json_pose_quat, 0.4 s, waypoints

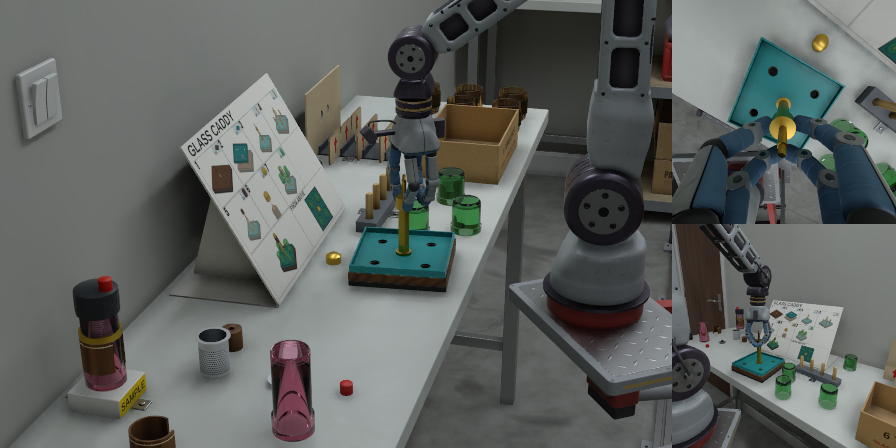R 583 -156 949, 0 0 -100, 0 -100 0, 19, tips 18 -18 146, 18 17 146, -18 4 146, -18 -5 145. Base. Camera 1241 1463 1672, -28 -87 -40, -95 31 -2
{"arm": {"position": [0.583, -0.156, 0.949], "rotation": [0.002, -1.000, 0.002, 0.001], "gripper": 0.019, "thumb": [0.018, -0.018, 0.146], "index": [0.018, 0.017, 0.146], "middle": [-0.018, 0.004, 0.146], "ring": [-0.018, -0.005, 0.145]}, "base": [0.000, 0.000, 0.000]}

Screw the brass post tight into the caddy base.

{"arm": {"position": [0.584, -0.153, 0.949], "rotation": [0.001, -0.996, 0.088, 0.001], "gripper": 0.005, "thumb": [0.019, 0.008, 0.133], "index": [0.018, -0.020, 0.125], "middle": [-0.018, -0.032, 0.120], "ring": [-0.018, 0.029, 0.121]}}
